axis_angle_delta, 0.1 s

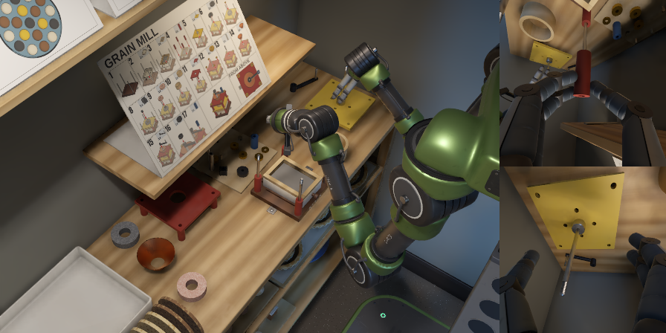R 534 -373 141, 32 -16 -93, 6 99 -15, 115, tips 0 -67 145, 12 65 147, -12 65 147. L 544 -32 246, 35 -61 -71, 87 49 1, 14, tips 0 16 145, 12 -15 147, -12 -14 147. Base. Camera -57 991 1427, 38 -53 -76, -81 -59 1

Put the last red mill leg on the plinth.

right position: 0.0 0.0 0.0; thumb: 0.0 0.0 0.0; middle: 0.0 0.0 0.0
left position: -6.1 -2.6 0.5; rotation: 0.08 0.06 -1.00 11.1; gripper: 0.0; thumb: 0.0 -0.7 -0.2; index: 0.0 0.6 -0.2; middle: 0.0 0.6 -0.2
base: 0.0 0.0 0.0
